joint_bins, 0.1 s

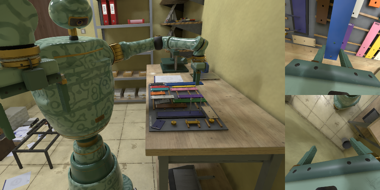R joints 134 67 -100 113 164 -136 99, 386 -334 283, 0 0 -100, 0 100 0, 110. L joints 114 69 -107 87 131 -109 86, 483 464 138, -1 1 -100, -54 84 1, 44. Torso joints 335. Base. Camera 753 -461 463, -53 75 -40, 82 56 -5

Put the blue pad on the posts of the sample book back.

128 128 128 128 128 128 128 255 127 119 128 130 129 131 138 81 128 128 128 128
